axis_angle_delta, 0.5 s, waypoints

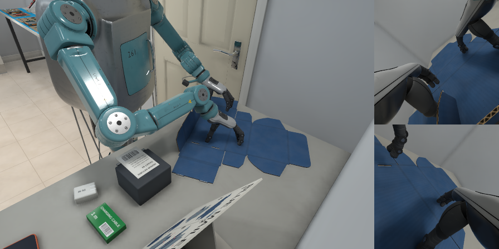R 497 -71 15, 4 1 -100, 97 25 4, 96, tips 14 -13 123, 21 106 124, 4 106 126. L 443 101 50, 21 -1 -98, -98 7 -21, 57, tips 15 -11 125, 21 -83 125, 4 -83 125. Base. Camera 549 -751 555, -23 78 -58, 95 30 3

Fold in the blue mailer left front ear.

right position: -0.4 -0.3 -1.3; rotation: -0.20 0.95 -0.25 1.2; gripper: 8.9; thumb: 0.3 0.5 0.2; index: 0.0 0.0 0.0; middle: -0.1 -0.9 0.1
left position: -3.9 -4.2 -1.2; rotation: -0.05 0.03 1.00 3.1; gripper: 5.6; thumb: 0.1 -0.1 -0.1; index: 0.0 0.0 0.0; middle: 0.0 0.0 0.0
base: 0.0 0.0 0.0
